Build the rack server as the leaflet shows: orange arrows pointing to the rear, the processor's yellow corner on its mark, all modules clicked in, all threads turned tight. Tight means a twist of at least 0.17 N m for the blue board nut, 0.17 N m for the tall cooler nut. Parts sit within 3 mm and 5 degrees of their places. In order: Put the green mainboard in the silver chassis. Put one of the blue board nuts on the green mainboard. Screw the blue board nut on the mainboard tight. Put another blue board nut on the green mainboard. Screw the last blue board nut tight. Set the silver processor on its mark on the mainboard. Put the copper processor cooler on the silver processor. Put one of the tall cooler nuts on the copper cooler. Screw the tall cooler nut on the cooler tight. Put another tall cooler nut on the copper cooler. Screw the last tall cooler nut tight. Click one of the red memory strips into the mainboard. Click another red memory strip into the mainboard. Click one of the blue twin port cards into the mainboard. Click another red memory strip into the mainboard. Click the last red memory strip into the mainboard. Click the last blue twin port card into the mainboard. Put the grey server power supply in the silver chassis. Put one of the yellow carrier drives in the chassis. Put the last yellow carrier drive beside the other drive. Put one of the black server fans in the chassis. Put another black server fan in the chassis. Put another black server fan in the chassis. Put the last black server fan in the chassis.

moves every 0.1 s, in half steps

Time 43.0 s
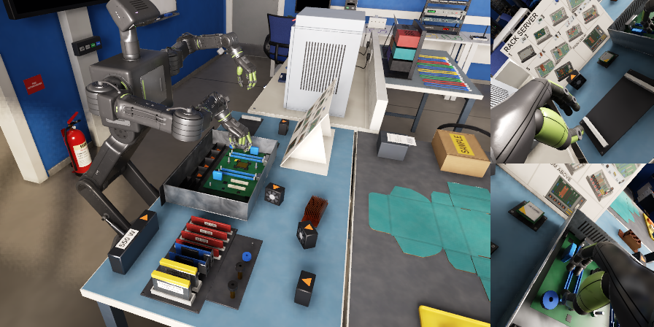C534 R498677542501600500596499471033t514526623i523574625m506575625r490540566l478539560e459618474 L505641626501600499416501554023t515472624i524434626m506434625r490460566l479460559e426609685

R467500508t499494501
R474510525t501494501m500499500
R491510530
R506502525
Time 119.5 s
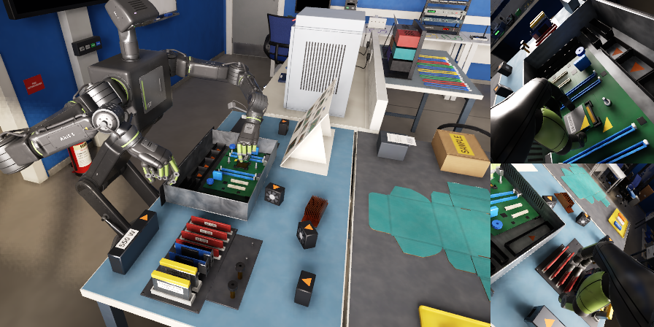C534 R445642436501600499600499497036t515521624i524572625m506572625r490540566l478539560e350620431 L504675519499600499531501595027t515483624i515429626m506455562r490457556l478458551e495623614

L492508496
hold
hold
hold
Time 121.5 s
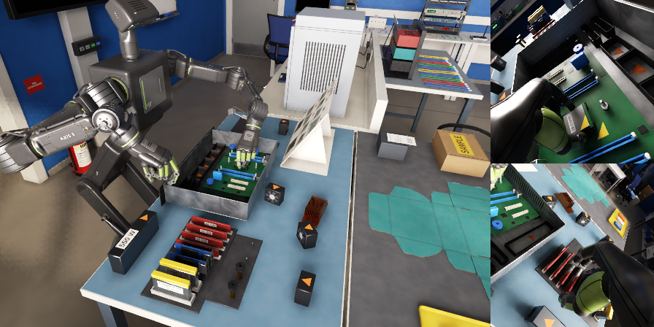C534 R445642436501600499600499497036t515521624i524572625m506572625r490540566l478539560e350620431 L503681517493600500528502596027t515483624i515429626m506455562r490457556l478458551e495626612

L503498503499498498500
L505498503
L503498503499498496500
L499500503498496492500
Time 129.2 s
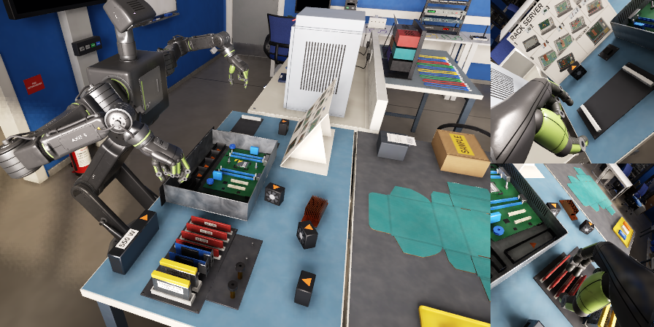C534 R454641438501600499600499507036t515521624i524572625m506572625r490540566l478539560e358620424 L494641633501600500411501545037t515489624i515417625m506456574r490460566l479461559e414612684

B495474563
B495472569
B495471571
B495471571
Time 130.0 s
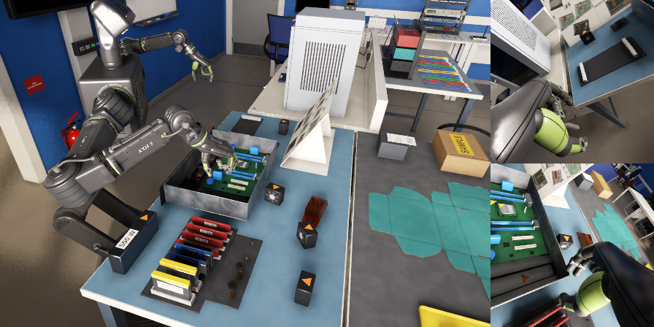C534 R486641448501600500590499544036t515521624i524572625m506572625r490540566l478539560e403620400 L450640644501600501400501508037t515489624i515417625m506456574r490460566l479461559e356612661

B498489527
B499495512
hold
hold
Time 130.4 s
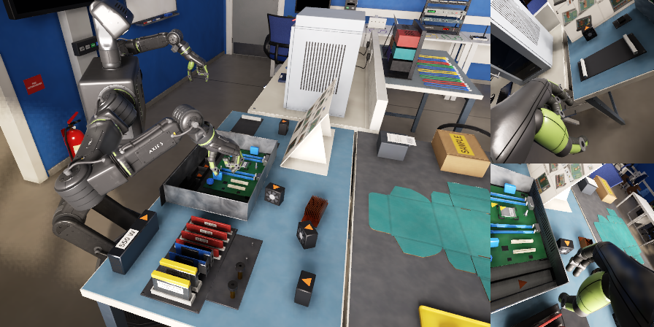C534 R489641449501600500588499547036t515521624i524572625m506572625r490540566l478539560e410620398 L446640644501600501400501504037t515489624i515417625m506456574r490460566l479461559e349612656

hold
hold
hold
R513504499500504500500t500496500i500504500m500505500
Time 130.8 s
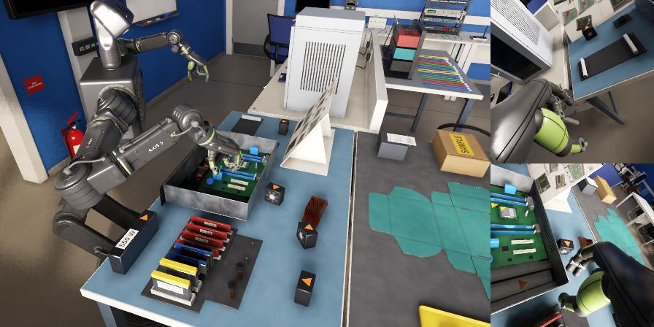C534 R489641450501600500589499546036t515521624i524572625m506572625r490540566l478539560e410620398 L446640644501600500400501504037t515489624i515417625m506456574r490460566l479461559e350612657

R528510502500510500500t500484500i500516500m500517500
R552520505500518500500t500483500i500516500m500517500
R572528506500524500500
R587536507500530500500
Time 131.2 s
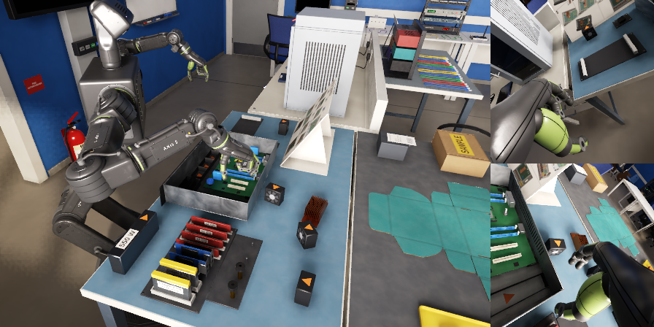C534 R502646451501600500594499533069t515505624i524588625m506589625r490540566l478539560e417615398 L446640644501600500400501504037t515489624i515417625m506456574r490460566l479461559e350612657

R594540509500534500500
R599540507498534500500
R599538507498534498500
R598538509500536498500e587466540
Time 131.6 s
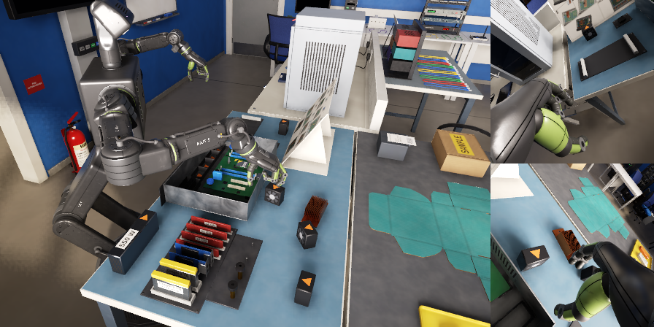C534 R523656452500600500600500508070t515504624i524589625m506589625r490540566l478539560e435606403 L446640644501600501400501504037t515489624i515417625m506456574r490460566l479461559e350612657

R597538507500536498500e590470548
R599538507498534498500e588474556
R597540507498534498500
R597538507498536498500
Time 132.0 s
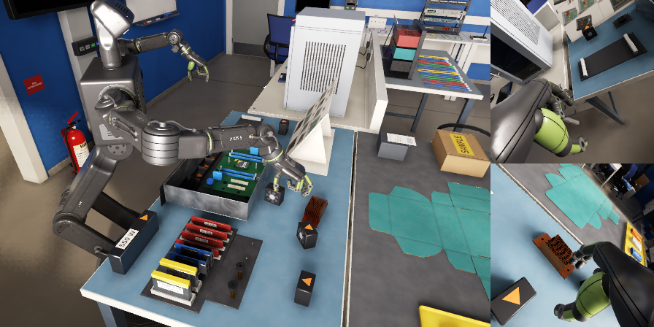C534 R544665454500600500598500482070t515504624i524589625m506589625r490540566l478539560e454601415 L447641645501600500400501504037t515489624i515417625m506456574r490460566l479461559e350612657

R597536507500536498500
R590532508500532498500
R578528507498528498500
R554522504498522498500
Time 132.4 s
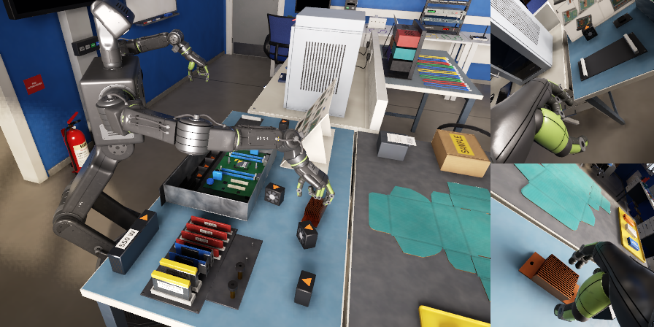C534 R563672456500600499592500461070t515504624i524589625m506589625r490540566l478539560e471605433 L447641645501600500400501504037t515489624i515417625m506456574r490460566l479461559e350612657

R533512501500514498500
R515502499
Re506498510
hold
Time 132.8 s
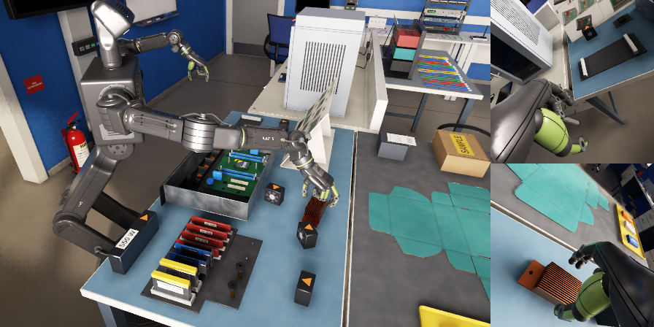C534 R566673456500600500590500457070t515504624i524589625m506589625r490540566l478539560e474606439 L446641645501600500400501504037t515489624i515417625m506456574r490460566l479461559e349612656

hold
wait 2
R498498498
R499498496
hold
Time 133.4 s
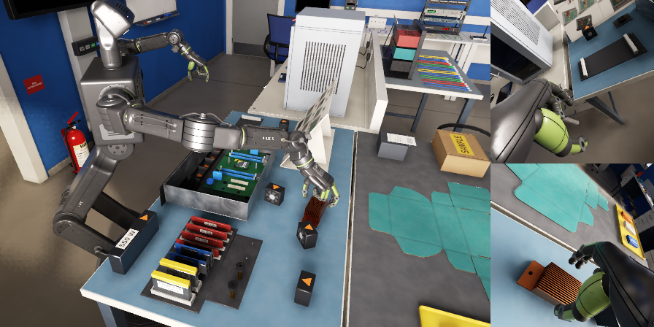C534 R566673456501600500590499457070t515504624i524589625m506589625r490540566l478539560e474606439 L447641645501600500400501504037t515489624i515417625m506456574r490460566l479461559e350612656

hold
hold
R498502498500502500500
R498508500
R498516500500502500500
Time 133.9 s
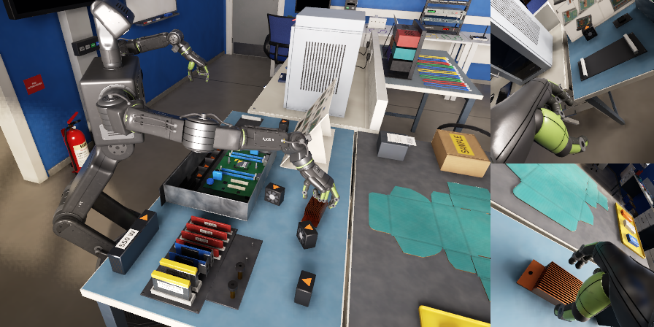C534 R566675456500600500590499456070t515504624i524589625m506589625r490540566l478539560e474607439 L447641645501600500400501504037t515489624i515417625m506456574r490460566l479461559e350612656

R496522499500504500500
R496524501
R498524502500502500500
R498518500500502500500
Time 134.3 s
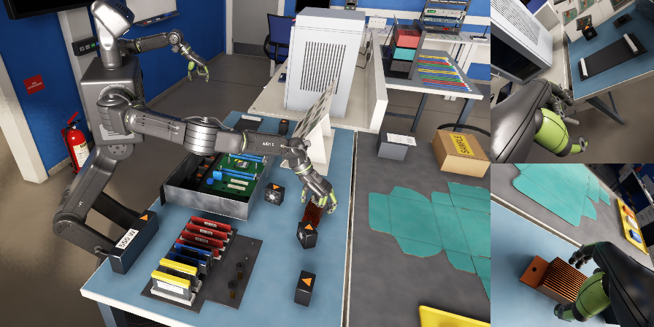C534 R566680456500600500589500454070t515504624i524589625m506589625r490540566l478539560e475609440 L447641645501600500400501504037t515489624i515417625m506456574r490460566l479461559e350612656

R498510500500502500500
hold
R498500500
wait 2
Rt500507500i500494500m500495500
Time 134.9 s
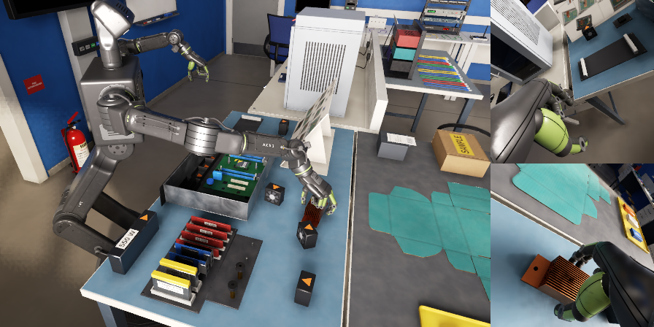C534 R566681456500600500588500453070t515504624i524589625m506589625r490540566l478539560e475610441 L447641645501600500400501504037t515489624i515417625m506456574r490460566l479461559e349612656

hold
Ri500494500m500495500
Rt500505500i500494500m500495500
Rt500505500i500494500m500495500
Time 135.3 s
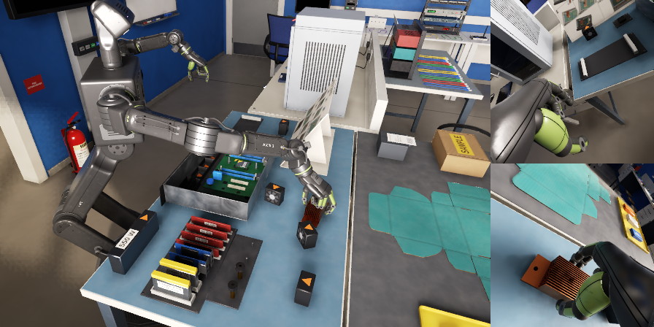C534 R566681456500600500588500453055t515512624i524581625m506583625r490540566l478539560e475610441 L447641645501600500400501504037t515489624i515417625m506456574r490460566l479461559e349612656

Ri500495500m500495500
Rt500504500i499500500m500495500
Rt500499500i500501500m500499500
Rt500510499i499495500m500496499r500500499l500500499
Rt501521497i499489499m500491498r500500497l501500497
Rt502530494i499485498m500486497
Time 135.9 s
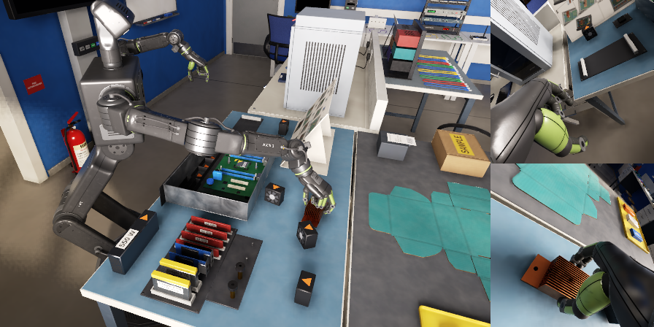C534 R566681456500600500588500453049t515515624i524579625m506579625r490540564l479539558e475610441 L447641645501600500400501504037t515489624i515417625m506456574r490460566l479461559e349612656

Rt502528494r500500497l501501497
Rt502529493i499484497m499485496r500500497l501501497
Rr500500497
Rr500500497l500500498
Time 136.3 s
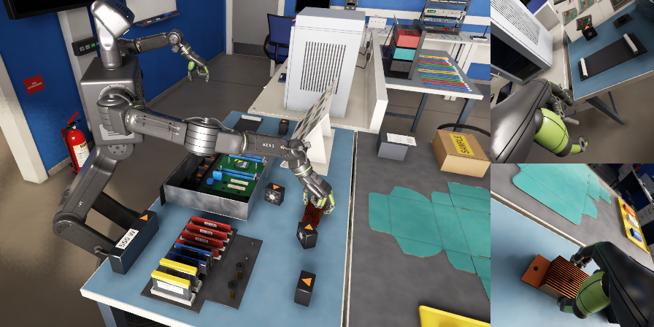C534 R566681456500600500588500453048t515516624i524579625m506579625r490540561l479540555e475610441 L447641645501600500400501504037t515489624i515417625m506456574r490460566l479461559e349612656

Rr500500497l500500498
hold
R498496498r500501498l500501498
R498494500
R498484500
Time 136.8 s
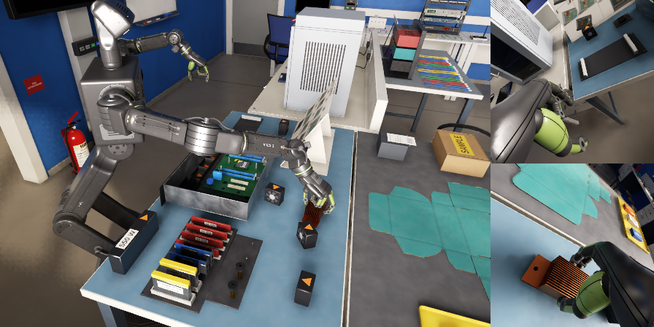C534 R566681456500600500588500453048t515516624i524579625m506579625r491541558l479541552e475610441 L447641645501600500400501504037t515489624i515417625m506456574r490460566l479461559e349612656

R493472505500496498500r499501499l500501499
R482456517500486498500e490472479
R469442530500476500500e480462469
R454436543500464500500r500501499e471464457
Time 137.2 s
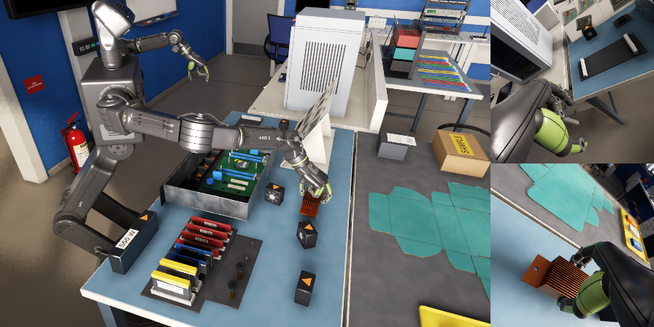C534 R561672461500600499594499466048t515516624i524579625m506579625r490541557l478542551e473605436 L447641644501600500400501504037t515489624i515417625m506456574r490460566l479461559e349612656

R441440555500454500500e464470451
R435446563500450500500e466476458
R432450567502448500500e471482465
R429456570502444502500e472486469
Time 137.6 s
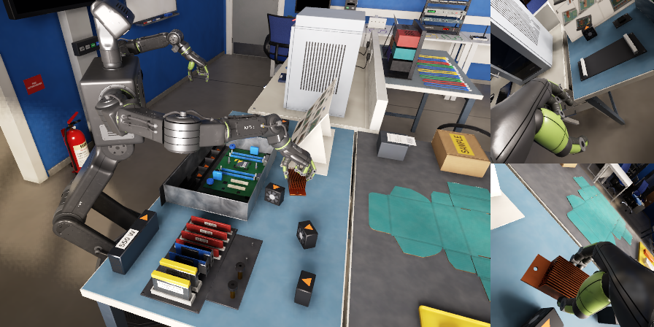C534 R547661475501600500600499503048t515516624i524579625m506579625r490542556l478542551e465599426 L447640645501600500400501504037t515489624i515417625m506456574r490460566l479461559e350612656

R429462570500442502500e475490474
R427472572500440500500e482494482
R426478574502440500500e487496487
R424488573502440502500e495500495
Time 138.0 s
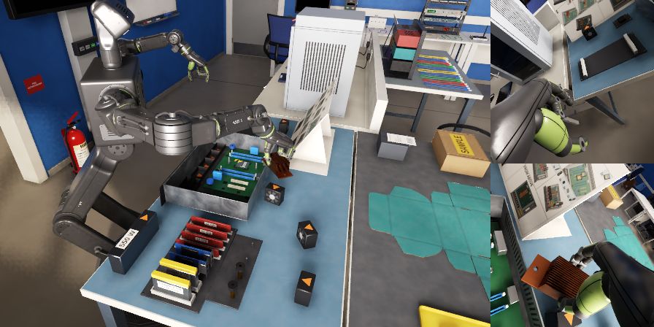C534 R531657490501600499589499546048t515516624i524579625m506579625r490542556l478542551e460598422 L447641645501600500400501504037t515489624i515417625m506456574r490460566l479461559e350612657

R424492575502440502500e498502498
R424496575502440500500e503502503
R424496573502440500500e510502510
R425506571500442502500e517506516
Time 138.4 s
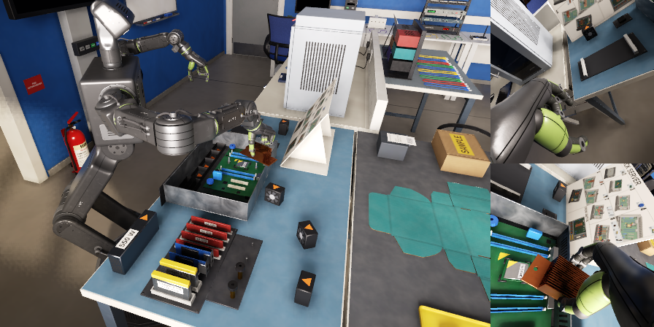C534 R515657506501600500559500580048t515516624i524579625m506579625r490542556l478542551e461598422 L447641645501600500400501504037t515489624i515417625m506456574r490460566l479461559e350612657

R430518568500446500500e522512521
R443530555502454500500e522510523
R456538541502466502500e520514521
R472534525502480502500
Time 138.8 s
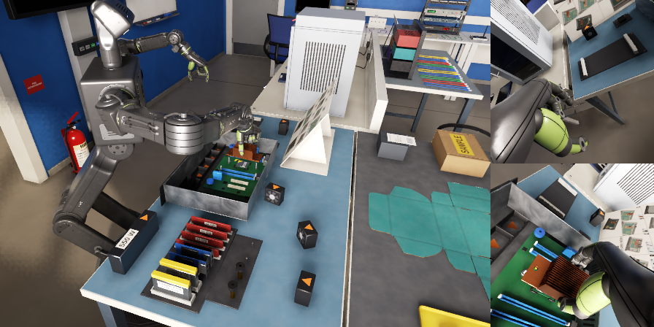C534 R504664518500600500532500595048t515516624i524579625m506579625r490542556l478542551e466601427 L447641645501600500400501504037t515489624i515417625m506456574r490460566l479461559e350612657

R483522511502490500500
R491508502
R496500499500498500500
hold
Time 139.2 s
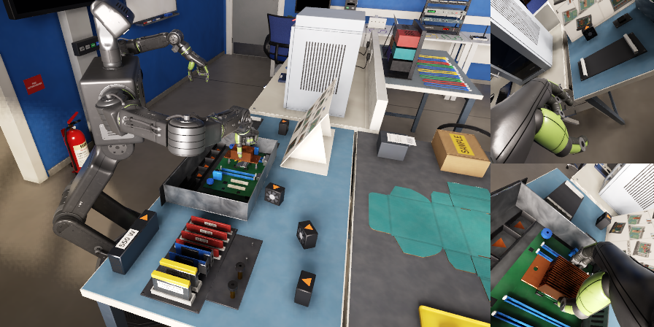C534 R502667519500600500529500596048t515516624i524579625m506579625r490542556l478542551e467603428 L447641645501600500400501504037t515489624i515417625m506456574r490460566l479461559e350612656

hold
R498496500500500498500
R498498500499502496500
R496500501499502494500
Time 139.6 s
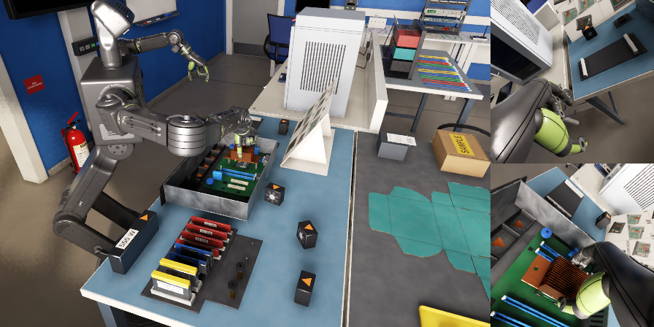C534 R503667519502600500530499596048t515516624i524579625m506579625r490542556l478542551e467602428 L447641645501600500400501504037t515489624i515417625m506456574r490460566l479461559e350612656

R495500503499502494500
R496502501499502494500
R498504500499500496500
R498504500498500498500
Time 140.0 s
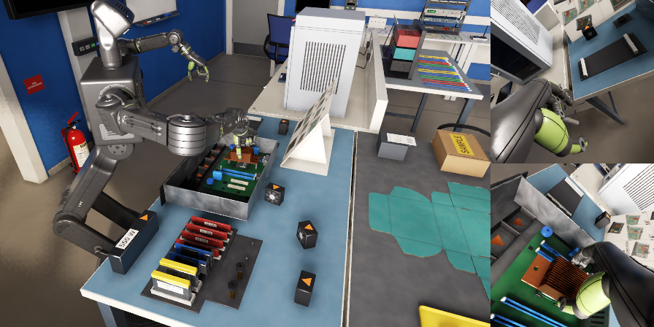C534 R502669519506600499530499595048t515516624i524579625m506579625r490542556l478542551e467602428 L447641645501600500400501504037t515489624i515417625m506456574r490460566l479461559e350612656

R498502500
hold
R497498497
R497498497
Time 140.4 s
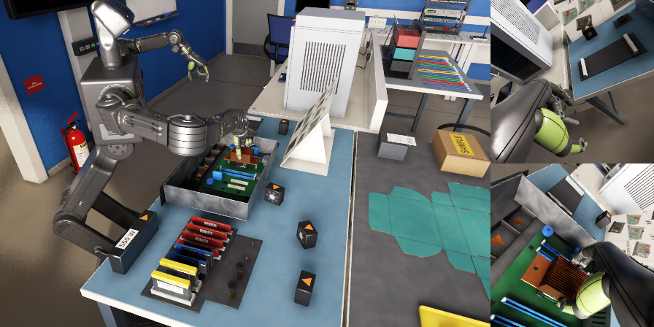C534 R502670520506600499530499595048t515516624i524579625m506579625r490542556l478542551e467603428 L447641645501600500400501504037t515489624i515417625m506456574r490460566l479461559e350612656

R499498496
R499498496
R501498496
R500498498
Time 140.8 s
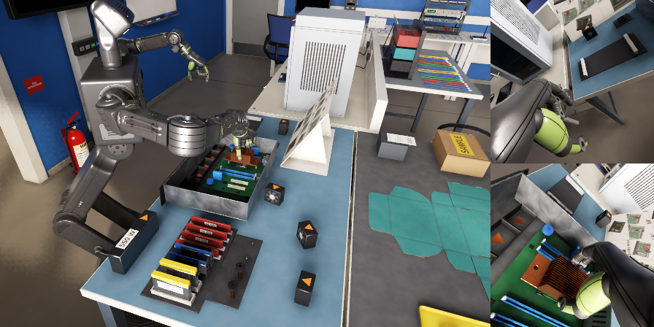C534 R502670519506600499530499595048t515515624i524578625m506579625r490542556l478542551e467603428 L447641645501600500400501504037t515489624i515417625m506456574r490460566l479461559e350612657

R500500500
R500500502500498500500t504529493r500501499
hold
R498498500502500502500
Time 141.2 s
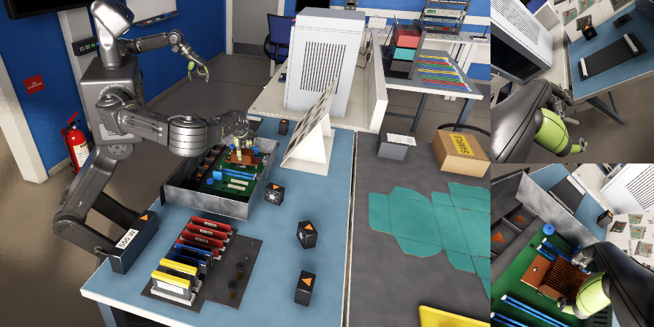C534 R503671519506600499529500596048t515515624i524578625m506578625r490543556l478542551e467603429 L447641645501600500400501504037t515489624i515417625m506456574r490460566l479461559e350612657

R498498500
R498498498502502502500
R498498498502504502500
R498496498502504502500
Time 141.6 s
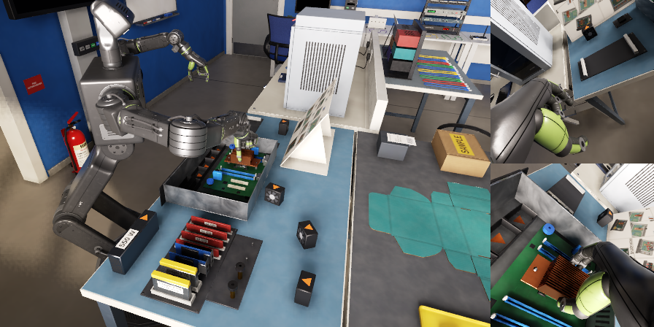C534 R502671519503600499531500595048t515515624i524578625m506578625r490543556l478542551e467604428 L447641645501600500400501504037t515489624i515417625m506456574r490460566l479461559e350612657

R500496498
R500500498502500502500
R500502500
R500504500502498502500
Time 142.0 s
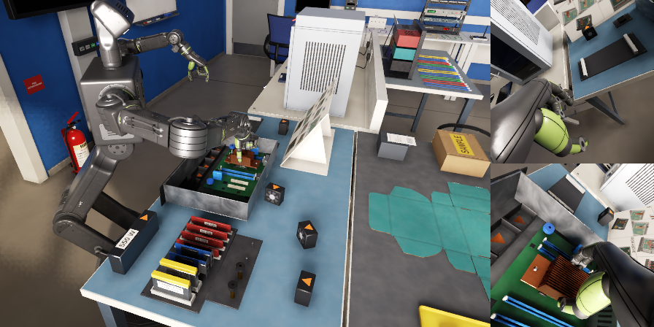C534 R503672519501600500531500595048t515515624i524578625m506578625r490543556l478542551e468604429 L447641645501600500400501504037t515489624i515417625m506456574r490460566l479461559e350612657

R498504500
R498506500
R498506500
R498504500
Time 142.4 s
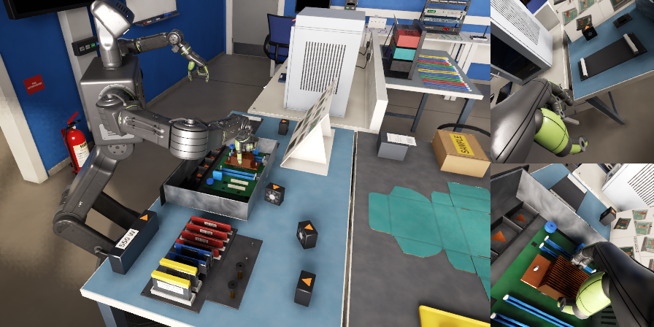C534 R503674519501600500530500595048t515515624i524578625m506578625r490543556l478542551e468606429 L447641645501600500400501504037t515489624i515417625m506456574r490460566l479461559e350612657

R498502500
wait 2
R498502498t501515498i499492499m500493499
Rt501500500i500499500m500499500
Rt500498500i500502500m500502500
R498502498t500496500i500504500m500504500
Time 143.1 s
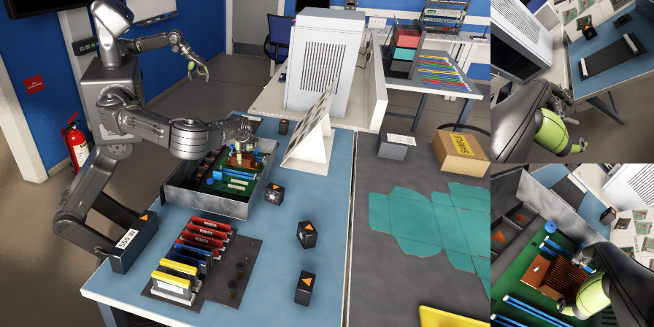C534 R503675519501600500530499595052t515512624i524580625m506580625r490543556l478542551e468606429 L446641645501600500400501504037t515489624i515417625m506456574r490460566l479461559e350612657

Rt500492500i500509500m500509500r500499502l500499501
Ri500508500r500497503l500499504
Rt500496500i500504500m500504500r500498506l500499503
Rr500499504l501498506
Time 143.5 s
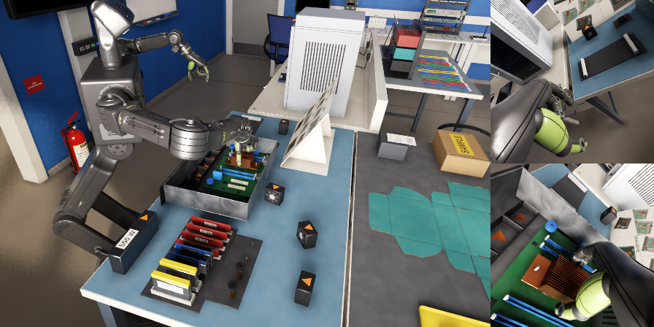C534 R503675519501600500530499595067t515506624i524587625m506587625r490540560l478540554e468606429 L447641645501600500400501504037t515489624i515417625m506456574r490460566l479461559e350612657

Rt500501500m500499500r500500503l500500503
Rr500500502l500500503
Rt500501500r500500502l500500502
R498496498r500500502
Rr500500502
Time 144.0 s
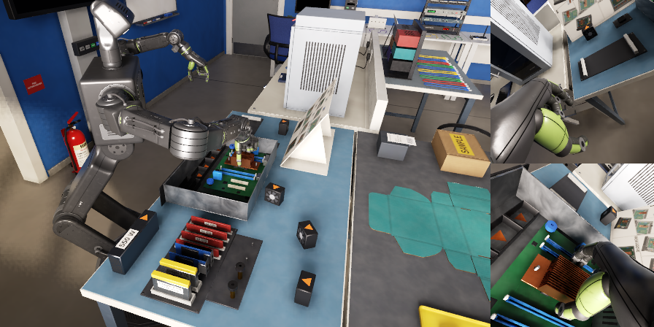C534 R503675519501600500530499595065t515507624i524587625m506587625r490540563l478539559e468606429 L447641645501600500400501504037t515489624i515417625m506456574r490460566l479461559e350612657

R498494500r500500502l501500501
R498490498r500500502
R498482498
R498474498e498486500
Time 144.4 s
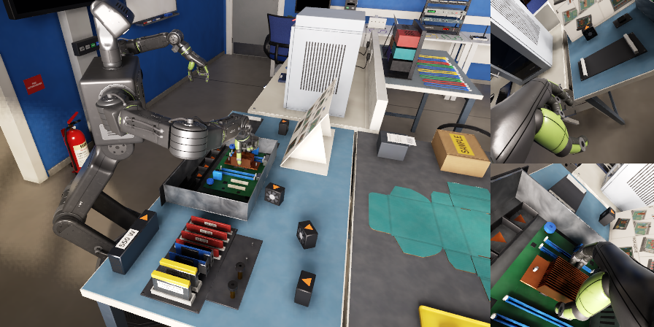C534 R503673519501600500530499595065t515507624i524587625m506587625r490540566l479539559e468605429 L447641645501600500400501504037t515489624i515417625m506456574r490460566l479461559e350612657

R498470498e497482497
R498472500
R498480500
R498488498
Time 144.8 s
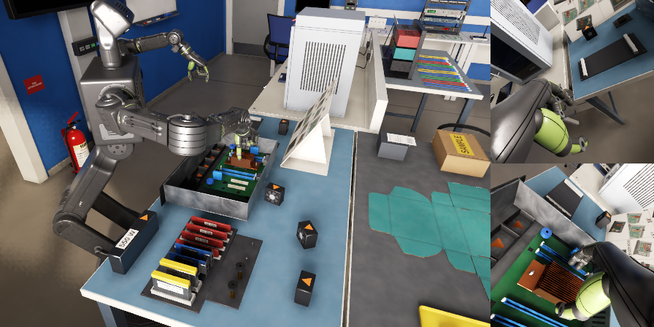C534 R503668519501600500530499595065t515507624i524587625m506587625r490540566l479539560e467602428 L447641645501600500400501504037t515489624i515417625m506456574r490460566l479461559e350611657

hold
hold
hold
R499494487500502500500t500512500i500487500m500488500
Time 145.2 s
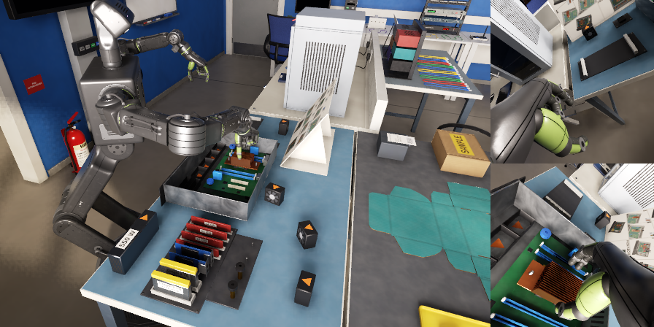C534 R503667519501600500530500595065t515507624i524587625m506587625r490540566l479539560e467602428 L447641645501600500400501504037t515489624i515417625m506456574r490460566l479461559e350611656

R497488475500504500500
R499484451500508500500t500511500i500488500m500488500
R498486426500512500500t500503500
R498488405500516500500t500502500m500497500
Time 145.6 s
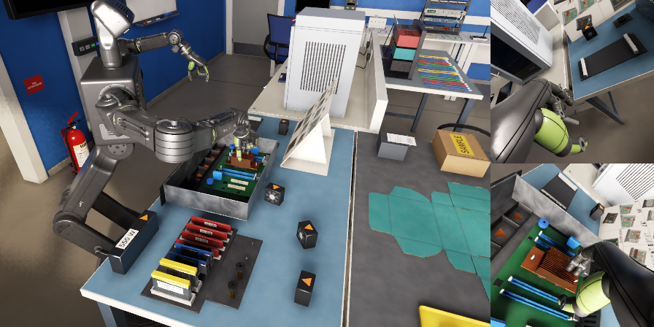C534 R503665507501600500537500593039t515518625i524573625m506573625r490540566l479539560e460603421 L447641645501600500400501504037t515489624i515417625m506456574r490460566l479461559e350611656

R499490393500518500500t500503500
R497492391500518500500t500506499i499496500m500496499
R497494391500518500500t500502500i500499500m500499500
R499496391500518500500m500501500
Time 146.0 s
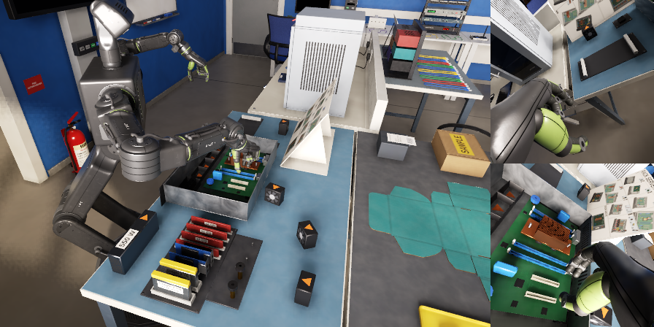C534 R503663483502600500550499587033t515522624i524571625m506571625r490540566l479539560e443607407 L446641644501600500400501504037t515489624i515417625m506456574r490460566l479461559e350611656

R499496391500518502500i500502500
R499494391500518500500m500501500
R499494391500518500500
R499494391500518502500
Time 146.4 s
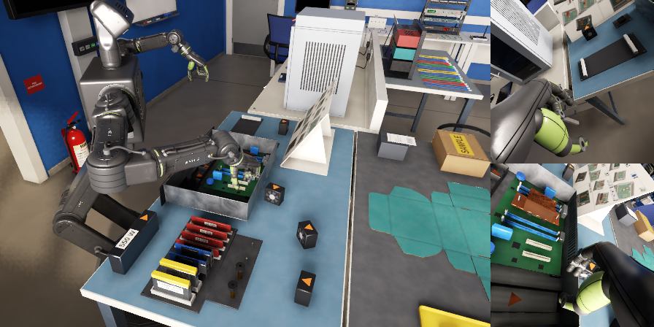C534 R503662459501600501561499579036t515521625i523572625m506572625r490540566l479539560e427610400 L446640644501600500400501504037t515489624i515417625m506456574r490460566l479461559e350611657

R501496392498518502500e445518488
R501500392498518500500e450520493
R499502391500518500500e454520494
R499504391500518500500
